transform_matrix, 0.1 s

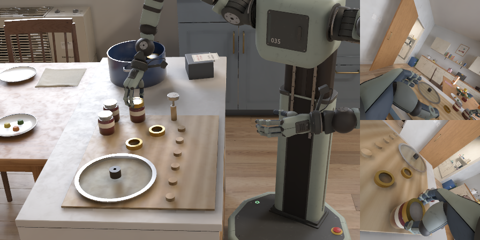R 346 -487 888, 0 1 -100, 100 1 0, 50, tips 13 9 104, 21 72 105, 5 71 105, -8 36 46. L 486 114 1052, -16 -98 -14, -99 16 -1, 70, tips 13 2 104, 18 -81 105, 3 -81 105, -11 -82 102. Base. Camera 1677 671 1792, -71 -51 -49, -56 82 -5
right matrix: -0.013 1.000 -0.004 0.346 1.000 0.013 0.009 -0.487 0.009 -0.004 -1.000 0.888; gripper: 0.050; thumb: 0.013 0.009 0.104; index: 0.021 0.072 0.105; middle: 0.005 0.071 0.105; ring: -0.008 0.036 0.046
left matrix: -0.029 -0.987 -0.161 0.486 -0.139 0.163 -0.977 0.114 0.990 -0.006 -0.142 1.052; gripper: 0.070; thumb: 0.013 0.002 0.104; index: 0.018 -0.081 0.105; middle: 0.003 -0.081 0.105; ring: -0.011 -0.082 0.102
base: 0.000 0.000 0.000

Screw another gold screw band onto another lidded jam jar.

right matrix: 0.198 0.980 -0.004 0.345 0.980 -0.198 0.003 -0.487 0.003 -0.004 -1.000 0.888; gripper: 0.035; thumb: 0.016 0.048 0.092; index: 0.018 0.050 0.103; middle: 0.005 0.050 0.100
left matrix: -0.028 -0.987 -0.161 0.486 -0.140 0.163 -0.977 0.113 0.990 -0.005 -0.143 1.052
